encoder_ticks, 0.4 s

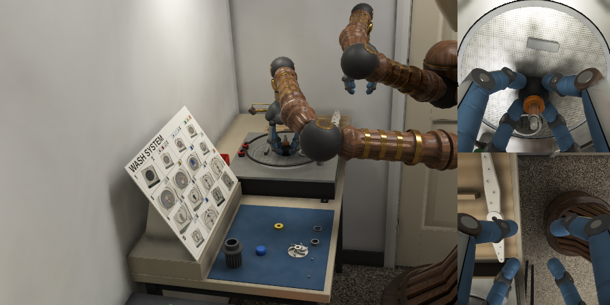R joints -44 113 56 135 51 95 -49, 361 -392 1047, 0 0 -100, -63 78 0, 68, tips 0 -43 179, 44 1 178, 0 44 179, -44 0 179. L joints 18 100 -79 95 100 -100 -143, 636 -46 953, 0 0 -100, 75 -66 0, 39, tips 0 30 179, 30 2 178, 2 -29 178, -29 -2 179. Torso joints 97. Camera 507 1494 1679, 19 -88 -43, -98 -17 -10
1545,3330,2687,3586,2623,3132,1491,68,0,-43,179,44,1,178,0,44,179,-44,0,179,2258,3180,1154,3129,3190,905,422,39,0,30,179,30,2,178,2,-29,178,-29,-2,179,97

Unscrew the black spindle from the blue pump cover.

1545,3330,2686,3585,2622,3132,1492,68,0,-44,179,44,1,178,1,43,179,-44,0,179,2262,3209,1127,3126,3216,933,902,22,0,7,167,-1,-1,161,-1,0,162,-1,1,162,96
